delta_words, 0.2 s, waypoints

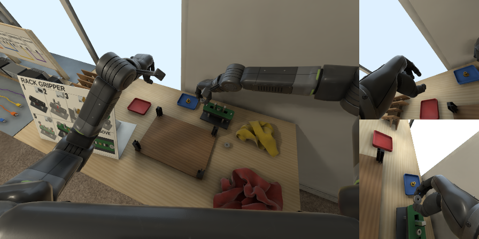R 110 504 455, 0 100 0, -55 0 83, 18, tips 14 28 124, 24 61 125, 6 62 125, -10 42 56, -22 42 51. L -111 366 456, 8 93 35, -14 36 -92, 13, tips 15 -27 124, 15 -66 125, 6 -44 74, -10 -40 66, -21 -39 60. Base. Head 2 55. Camera 624, 0 83 56, 100 0 0

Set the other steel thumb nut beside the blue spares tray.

R left 44 down 21 near 3 cw 8 close 15t500507498i499496499m501496499r500500500l500500500 L left 1 tipaway 0t500500500i500499500m500500499l500500500
